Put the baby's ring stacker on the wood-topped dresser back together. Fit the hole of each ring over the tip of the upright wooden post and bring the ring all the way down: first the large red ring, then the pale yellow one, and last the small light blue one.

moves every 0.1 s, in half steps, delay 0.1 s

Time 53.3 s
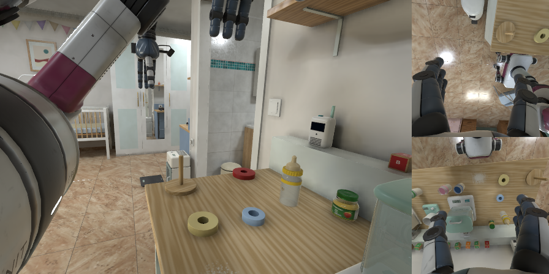C512 R516473321500600500464500593126t500425645i523574647m500574647r477574647e499448250 L451492435500600500536500407126t500576645i523426647m500426647r477426647e467455360

hold
L501502502
L504508503497500504500
L513516507495502507500e505506509
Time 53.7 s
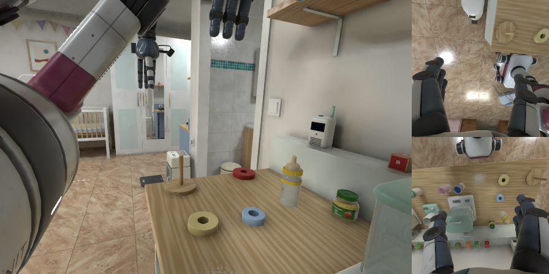C512 R516473321500600500464500593126t500425645i523574647m500574647r477574647e499448250 L451492436500600500536500407126t500576645i523426647m500426647r477426647e467455361

L520528512492504511500e506508515
L526540516490506516500e508510519
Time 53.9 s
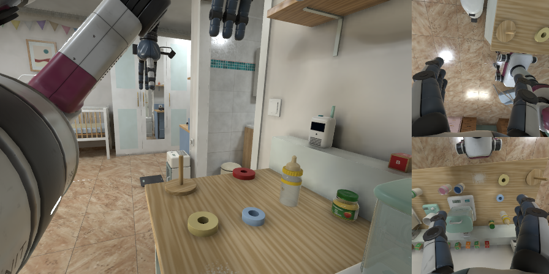C512 R516473321500600500464500593126t500425645i523574647m500574647r477574647e499448250 L452494436497600498535499406126t500576645i523426647m500426647r477426647e468456362

L534550518488506520500e509514525
L542560521487508523500e510518528
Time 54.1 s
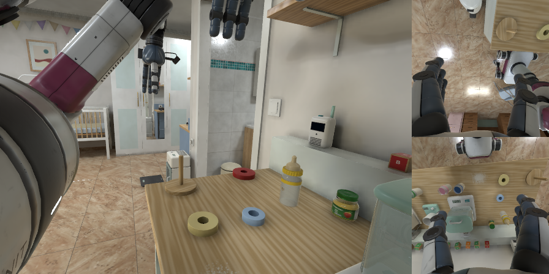C512 R516473321500600500464500593126t500425645i523574647m500574647r477574647e499448250 L455499438490599494533497406126t500576645i523426647m500426647r477426647e468458365

L552570522486512525500e513524534
L559578521489516526500e517528536
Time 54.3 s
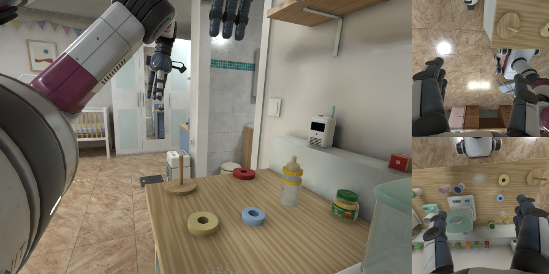C512 R516473321500600500464500593126t500425645i523574647m500574647r477574647e499448250 L460506440481598489530495405126t500576645i523426647m500426647r477426647e470460369

L567586519491518525500e516530535
L574592516491518523500e516534539
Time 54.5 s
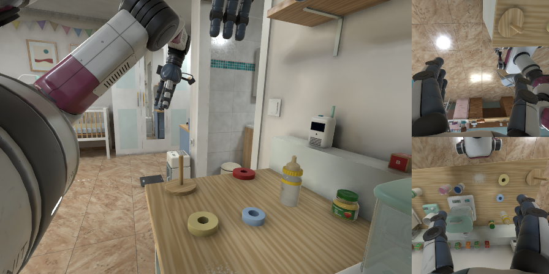C512 R516473321500600500464500593126t500425645i523574647m500574647r477574647e499448250 L466514442470595486525494403126t500576645i523426647m500426647r477426647e472463373

L582596514494520519500e513536543
L590596507497522515500e512538541
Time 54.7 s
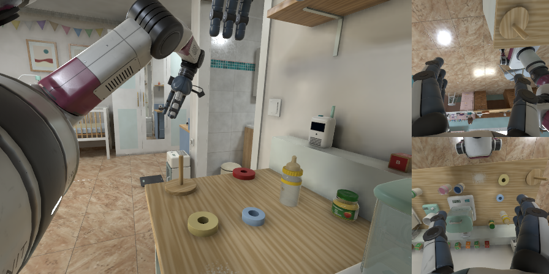C512 R516473321500600500464500593126t500425645i523574647m500574647r477574647e499448250 L474524444462591486519493402126t500576645i523426647m500426647r477426647e473468377

L598594501500522509500e513540538
L601590495502522504500e511542539
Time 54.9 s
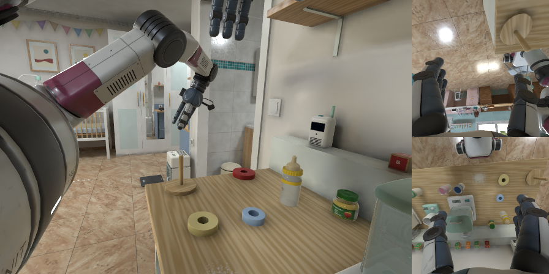C512 R516473321500600500464500593126t500425645i523574647m500574647r477574647e499448250 L483534444455589488511492401126t500576645i523426647m500426647r477426647e475472382

L604584491503520496500e507542539
L606576487505516488500e506540537
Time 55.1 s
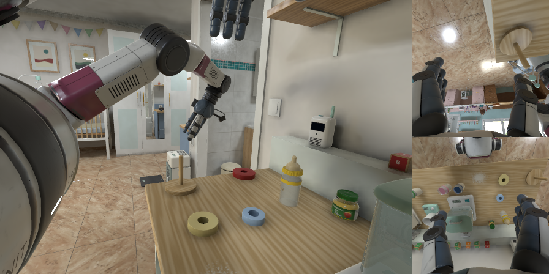C512 R516473321500600500464500593126t500425645i523574647m500574647r477574647e499448250 L494543444453588492503493400126t500576645i523426647m500426647r477426647e476477386

L606564483507512483500e505538536
L603550482507508478500e499534532
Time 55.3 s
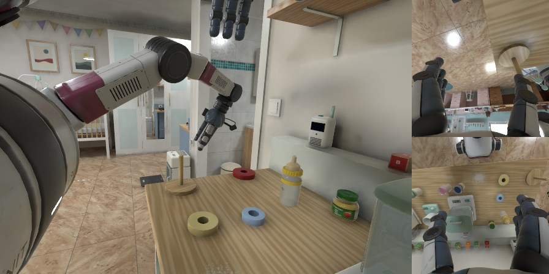C512 R516473321500600500464500593126t500425645i523574647m500574647r477574647e499448250 L505551443457590496498495400126t500576645i523426647m500426647r477426647e477482390

L600538484505504475500e498536530
L593528488503498471500e498534526
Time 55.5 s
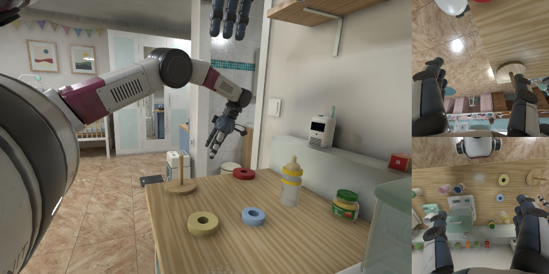C512 R516473321500600500464500593126t500425645i523574647m500574647r477574647e499448250 L516556441464593500495498400126t500576645i523426647m500426647r477426647e477486393

L583518490503494471500e495528525
L572506496503492471500e492522524
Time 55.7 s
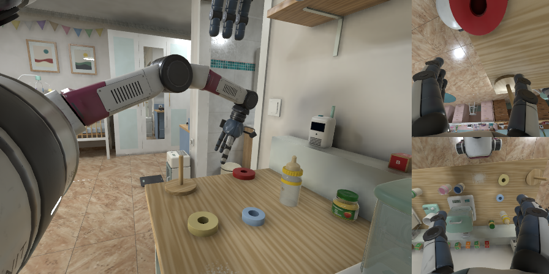C512 R516473321500600500464500593126t500425645i523574647m500574647r477574647e499448250 L526559439473596500496499400126t500576645i523426647m500426647r477426647e477490395

L562500502502490474500e492522520
L553496506500488475500e493520517
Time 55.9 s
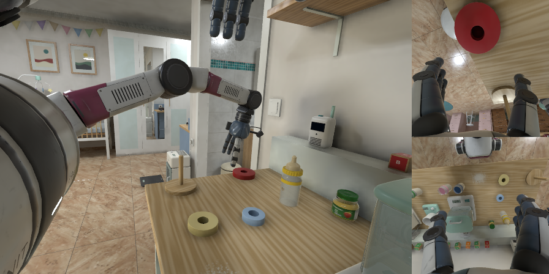C512 R516473321500600500464500593126t500425645i523574647m500574647r477574647e499448250 L534559439482598500499500400126t500576645i523426647m500426647r477426647e477492398

L542496507501488479500e493518517
L533492507500488482500e493510513
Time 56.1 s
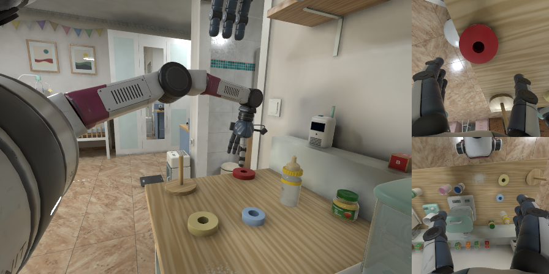C512 R516473321500600500464500593126t500425645i523574647m500574647r477574647e499448250 L539559440490600500504500400126t500576645i523426647m500426647r477426647e476494399

L523492509500490487500e493508508
L515494508500494491500e494506505
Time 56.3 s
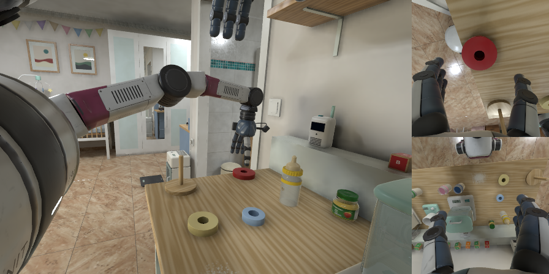C512 R516473321500600500464500593126t500425645i523574647m500574647r477574647e499448250 L542558441496600500508500400126t500576645i523426647m500426647r477426647e476496400

L509498504500496496500e495504503
hold
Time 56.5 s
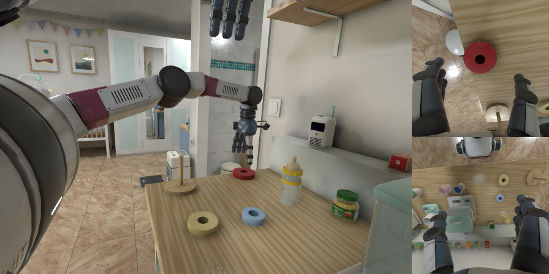C512 R516473321500600500464500593126t500425645i523574647m500574647r477574647e499449250 L543557441499600500510500400126t500576645i523426647m500426647r477426647e476496401

hold
hold
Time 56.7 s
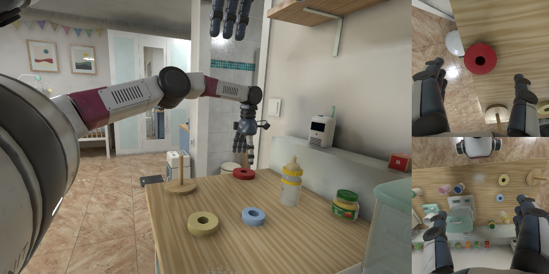C512 R516473321500600500464500593126t500425645i523574647m500574647r477574647e499448250 L544557441499600500511500401126t500576645i523426647m500426647r477426647e476496401

L500502500500500500500
Lt500498500i500502500m500502500r500502500
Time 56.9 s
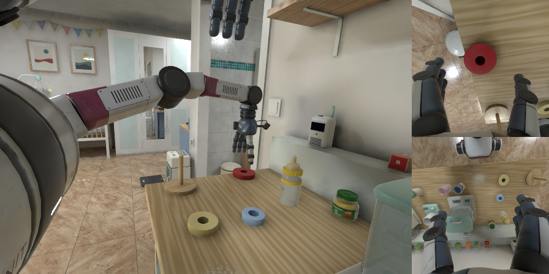C512 R516473321500600500464500593126t500425645i523574647m500574647r477574647e499449250 L544557441499600500511500401126t500576645i523426647m500426647r477426647e476496401

L501512502t500495500i500505500m500505500r500505500
L504532503i500505500m500505500r500505500
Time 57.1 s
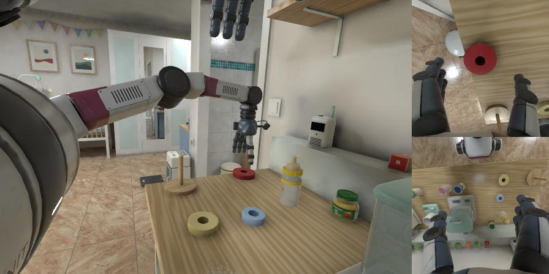C512 R516473321500600500464500593126t500425645i523574647m500574647r477574647e499448250 L544558441499600500511500401126t500575645i523427647m500427647r477427647e476496401

L504548503t500496500i500505500m500505500r500505500
L504550503501500497500t500496500i500504500m500504500r500504500
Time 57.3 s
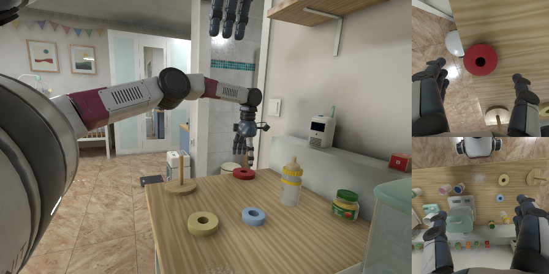C512 R516473321500600500464500593126t500425645i523574647m500574647r477574647e499449250 L544562441499600500511500401123t500571645i523431647m500431647r477431647e476499401

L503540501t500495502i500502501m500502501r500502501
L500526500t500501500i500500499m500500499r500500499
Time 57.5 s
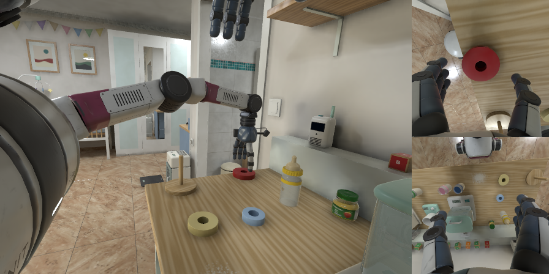C512 R516473321500600500464500593126t500425645i523574647m500574647r477574647e499449250 L544567442500600500511500401118t500569645i523434647m500434647r477434647e476500402

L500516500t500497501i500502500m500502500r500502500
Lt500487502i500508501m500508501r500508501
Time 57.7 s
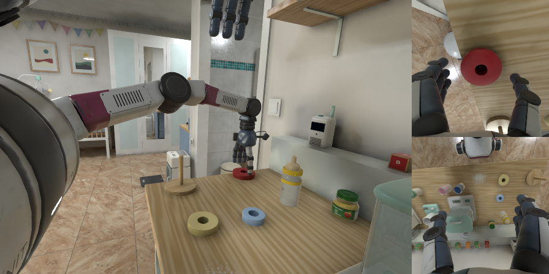C512 R516473321500600500464500593126t500425645i523574647m500574647r477574647e499448250 L544569442500600500511500401117t500569646i523434647m500434647r477434647e476500402

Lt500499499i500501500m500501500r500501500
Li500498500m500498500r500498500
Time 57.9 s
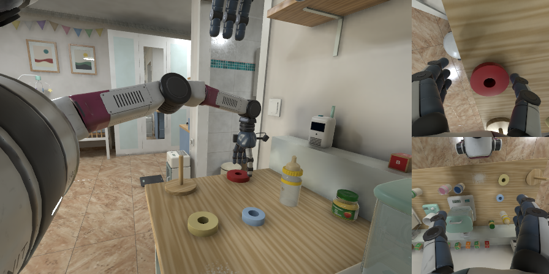C512 R516473321500600500464500593126t500425645i523574647m500574647r477574647e499449250 L544570442500600500511500401109t500563647i523437647m500437647r477437647e476500402

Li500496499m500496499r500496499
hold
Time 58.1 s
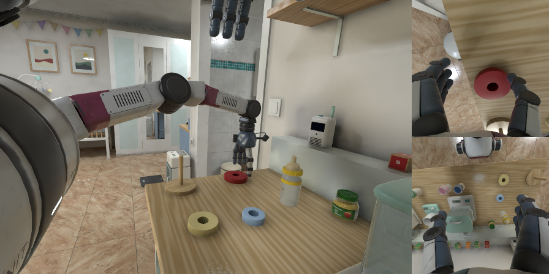C512 R516473321500600500464500593126t500425645i523574647m500574647r477574647e499448250 L544570442500600500511500401112t500565646i523436647m500436647r477436647e476500402

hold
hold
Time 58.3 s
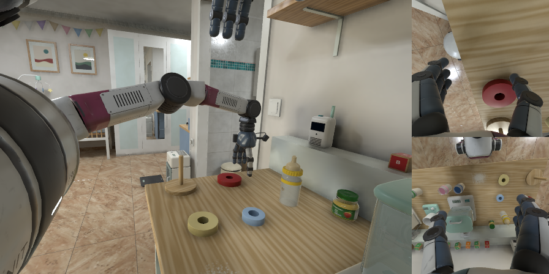C512 R516473321500600500464500593126t500425645i523574647m500574647r477574647e499449250 L544570442500600500511500401116t500567645i523434647m500434647r477434647e476500402

L481490485
L461480469
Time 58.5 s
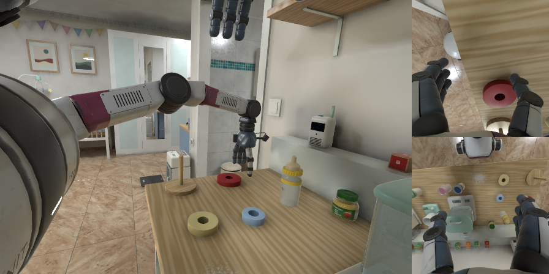C512 R516473321500600500464500593126t500425645i523574647m500574647r477574647e499449250 L544570442500600500511500401116t500567645i523434647m500434647r477434647e474497403

L441470452
L433474440
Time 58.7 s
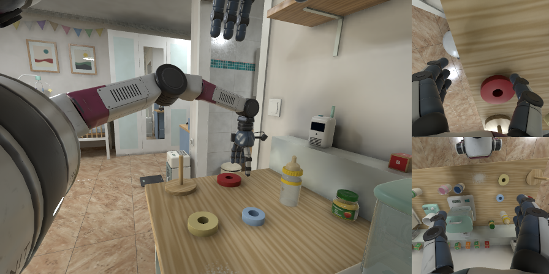C512 R516473321500600500464500593126t500425645i523574647m500574647r477574647e499448250 L539567438501600500511500401116t500567645i523434647m500434647r477434647e468486404

L442494445
L458514454
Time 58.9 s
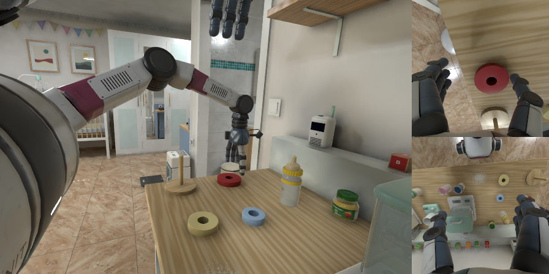C512 R516473320500600500464500593126t500425645i523574647m500574647r477574647e499448250 L532565431501600501511500401116t500567645i523434647m500434647r477434647e461478404

L477526474e489492506
L492524489e499506507
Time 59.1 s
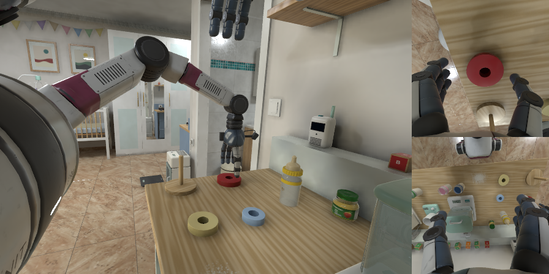C512 R516473321500600500464500593126t500425645i523574647m500574647r477574647e499448250 L528567427501600500511500401116t500567645i523434647m500434647r477434647e459476404

L498516496e500508504
hold
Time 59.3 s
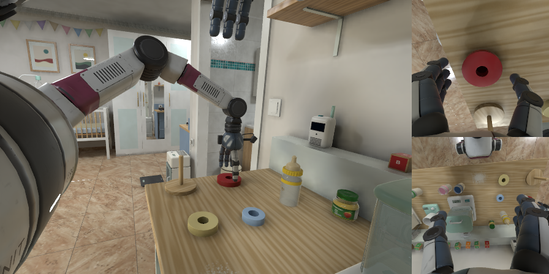C512 R516473321500600500464500593126t500425645i523574647m500574647r477574647e499448250 L528569426501600500511500401116t500567645i523434647m500434647r477434647e459477404

L503502501
hold
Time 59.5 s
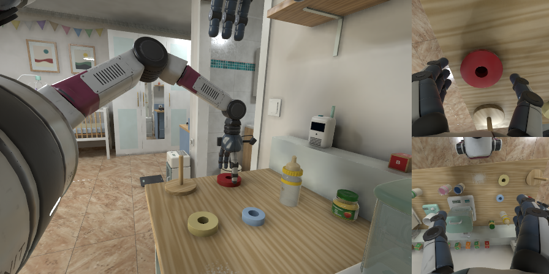C512 R517474321500600500464500593126t500425645i523574647m500574647r477574647e500449251 L528570426500600500511500401116t500567645i523434647m500434647r477434647e459477404

hold
hold
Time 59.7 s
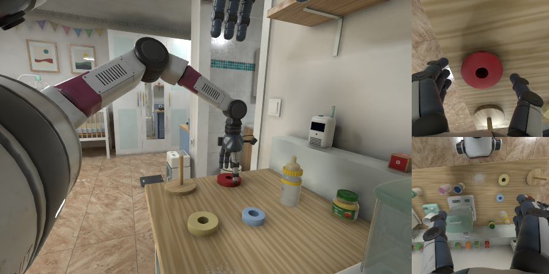C512 R516473320500600500464500593126t500425645i523574647m500574647r477574647e499449251 L528569426501600500511500401116t500567645i523434647m500434647r477434647e459477404

hold
L503504501
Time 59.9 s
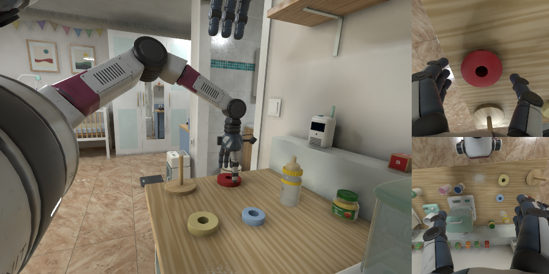C512 R516473321500600500464500593126t500425645i523574647m500574647r477574647e500449251 L528570426500600500511500401116t500567645i523434647m500434647r477434647e460477404

L500502500
hold
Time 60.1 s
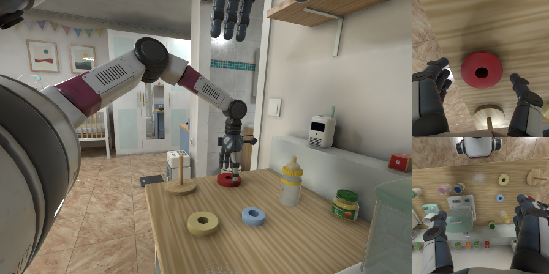C512 R516473321500600500464500593126t500425645i523574647m500574647r477574647e499449251 L528570426500600500511500401116t500567645i523434647m500434647r477434647e460477404

hold
hold
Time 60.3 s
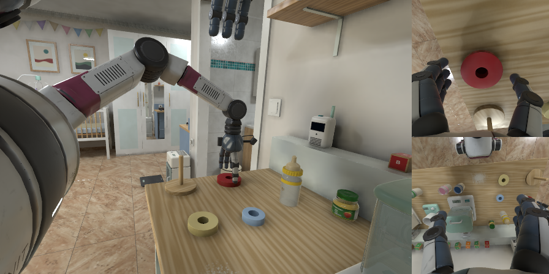C512 R516473321500600500464500593126t500425645i523574647m500574647r477574647e499449251 L528570426500600500511500401116t500567645i523434647m500434647r477434647e460477404

hold
L496510497t500492500i500508500m500508500r500508500
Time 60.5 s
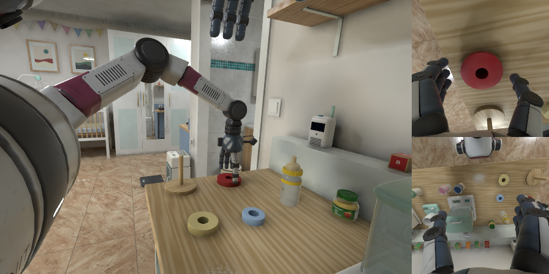C512 R516473321500600500464500593126t500425645i523574647m500574647r477574647e499449251 L528570426500600500511500401116t500567645i523434647m500434647r477434647e460477404

L494522497501502502500t500488500i500512500m500512500r500512500
L494524497i500512500m500512500r500512500
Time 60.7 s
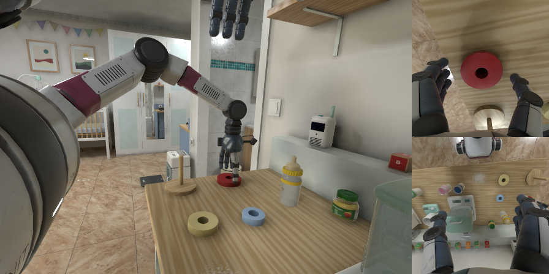C512 R516473321500600500464500593126t500425645i523574647m500574647r477574647e499449251 L528572426500600500510500401109t500564645i523438647m500438647r477438647e460478404

L497518499t500492500i500512500m500512500r500512500
L499512498t500495500i500512500m500512500r500512500
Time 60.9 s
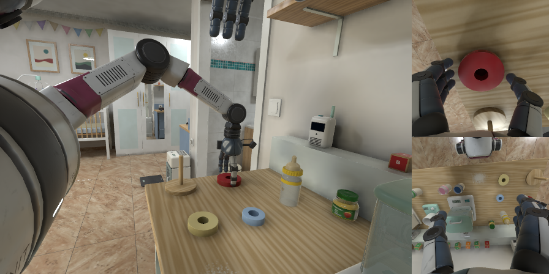C512 R516473321500600500464500593126t500425645i523574647m500574647r477574647e499449251 L527574426500600500510500400095t500557645i523445647m500445647r477445647e461478405

L500508500t500495500i500512500m500512500r500512500
L500504500t500505500i500506500m500501500r500506500
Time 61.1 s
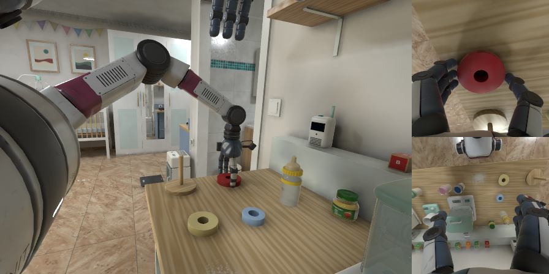C512 R516473321500600500464500593126t500425645i523574647m500574647r477574647e499449251 L527575426500600500510500400089t500556645i523452647m500450646r477452647e461479405

Lt500491501i500503500m500506500r500503500
Lt500475500i500508500m500512500r500508500
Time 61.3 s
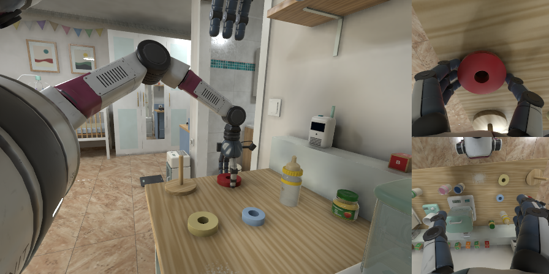C512 R516473321500600500464500593126t500425645i523574647m500574647r477574647e499449251 L527575426500600500510500400090t500558645i523457647m500451646r477456647e461479405

Lt500463497i500514499m500519499r500515499
Lt500467497m500520499
